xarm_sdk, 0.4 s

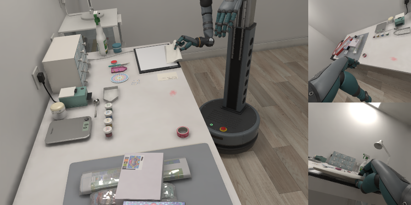R 229 -267 770, 77 -43 -47, 24 -49 84, 0, tips 16 39 123, 17 54 124, 7 44 64, -10 41 57, -22 41 52. L 478 150 1049, 0 0 -100, -100 0 0, 96, tips 15 12 123, 21 -106 124, 4 -106 125, -13 -107 122, -28 -104 102. Camera 1471 609 1459, -61 -54 -58, -61 78 -9
right.set_servo_cartesian([228.6, -267.4, 769.9, 119.5, -16.0, 52.1])
right.set_gripper_position(0)
right.move_thumb(15.8, 39.5, 122.7)
right.move_index(16.8, 54.1, 123.8)
right.move_middle(6.7, 44.3, 63.6)
right.move_ring(-10.0, 41.4, 57.1)
right.move_little(-21.7, 40.7, 51.8)
left.set_servo_cartesian([477.8, 150.2, 1048.9, 179.9, 0.0, -89.9])
left.set_gripper_position(850)
left.move_thumb(15.1, 12.0, 123.1)
left.move_index(21.1, -105.7, 124.2)
left.move_middle(4.0, -106.2, 125.3)
left.move_ring(-12.5, -106.9, 121.5)
left.move_little(-28.1, -104.4, 102.2)

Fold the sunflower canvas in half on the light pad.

right.set_servo_cartesian([246.5, -289.5, 770.3, 119.4, -15.9, 52.1])
right.move_thumb(15.8, 46.5, 120.6)
right.move_index(17.6, 48.8, 122.1)
right.move_middle(6.7, 44.7, 63.1)
right.move_ring(-10.1, 42.8, 55.7)
right.move_little(-21.6, 41.7, 50.9)
left.set_servo_cartesian([478.1, 149.9, 1048.8, 179.9, 0.1, -89.9])
